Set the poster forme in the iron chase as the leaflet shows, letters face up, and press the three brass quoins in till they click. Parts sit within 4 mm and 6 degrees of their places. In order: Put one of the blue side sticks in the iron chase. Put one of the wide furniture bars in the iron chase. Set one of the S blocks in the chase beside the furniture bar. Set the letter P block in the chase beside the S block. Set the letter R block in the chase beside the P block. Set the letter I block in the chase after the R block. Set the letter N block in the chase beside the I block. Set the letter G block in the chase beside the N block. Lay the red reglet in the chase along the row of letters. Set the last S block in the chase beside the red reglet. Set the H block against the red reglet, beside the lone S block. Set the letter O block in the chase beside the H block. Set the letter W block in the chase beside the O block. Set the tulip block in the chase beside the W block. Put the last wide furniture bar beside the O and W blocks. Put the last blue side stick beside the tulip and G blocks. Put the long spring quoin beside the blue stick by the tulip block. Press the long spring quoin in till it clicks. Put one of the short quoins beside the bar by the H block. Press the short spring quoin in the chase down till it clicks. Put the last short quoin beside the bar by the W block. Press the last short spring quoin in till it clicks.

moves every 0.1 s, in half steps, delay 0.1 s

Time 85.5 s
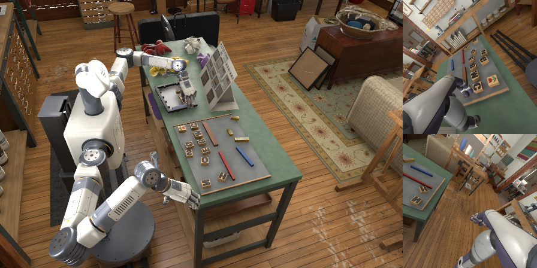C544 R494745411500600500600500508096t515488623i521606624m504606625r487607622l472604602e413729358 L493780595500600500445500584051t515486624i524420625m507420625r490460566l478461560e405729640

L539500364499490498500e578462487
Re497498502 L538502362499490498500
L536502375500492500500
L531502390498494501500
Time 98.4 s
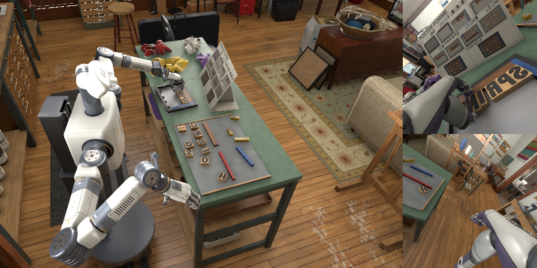C544 R494745411500600500600500508096t515488623i521606624m504606625r487607622l472604602e413730358 L475804669515599504409515461037t514479624i523427626m506427625r490457556l478458551e373729636

L503502494t500496499i500502499m500502499
Lt500501500i500499500m500499500
L500502500502500496500t500503500i500497500m500497500
L499500498504500491500t500504500i500496500m500496500
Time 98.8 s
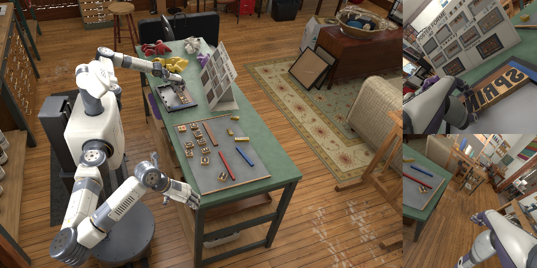C544 R494745411500600500600500508096t515488623i521606624m504606625r487607622l472604602e413730358 L476804668515599504409515461041t515481624i524425625m507425625r490457556l478458551e373729636

L500498500t500503500
L504498502r500501502l500501501
Lr500504504l501502505
Lr500501505l500501503
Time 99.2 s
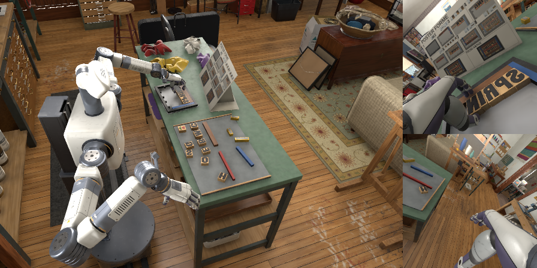C544 R494745411500600500600500508096t515488623i521606624m504606625r487607622l472604602e413730358 L476804668519598505410520461047t514484624i524422625m507422625r490457557l478459552e373729636

Lr500501503
Lr500500502l500500502
Lr500500502
L500486500i500501500r500500502
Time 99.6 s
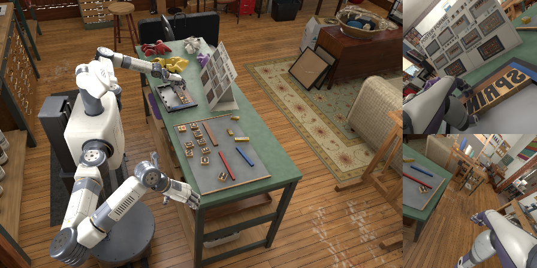C544 R494745411500600500600500508096t515488623i521606624m504606625r487607622l472604602e413730358 L476804668519598505410520461047t515484624i524422625m507422625r490459562l478460556e373729636

L500462500r500500502l500500502
L508444482i500499500r500500502e484504496
L523438447i500499500r500500502
L539452412499500503500t500502500i500498500m500499500r500500502l501500501
